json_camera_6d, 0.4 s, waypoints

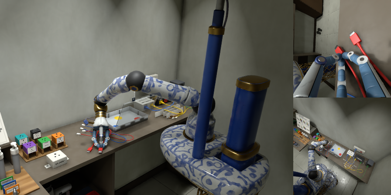R -236 250 1354, 8 92 -38, -17 39 91, 1, tips 0 -8 146, 10 3 146, -6 2 147. Base. Camera 1556, 5 -93 -36
{"arm": {"position": [-0.236, 0.250, 1.354], "rotation": [-0.983, 0.009, -0.184, -0.166, 0.386, 0.907], "gripper": 0.001, "thumb": [0.000, -0.008, 0.146], "index": [0.010, 0.003, 0.146], "middle": [-0.006, 0.002, 0.147]}, "base": [0.000, 0.000, 0.000]}

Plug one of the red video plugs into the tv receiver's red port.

{"arm": {"position": [-0.240, 0.114, 1.292], "rotation": [-0.990, -0.027, -0.138, -0.130, 0.541, 0.831], "gripper": 0.001, "thumb": [0.000, -0.003, 0.143], "index": [0.001, 0.000, 0.141], "middle": [0.005, -0.003, 0.141]}, "base": [0.000, 0.000, 0.000]}
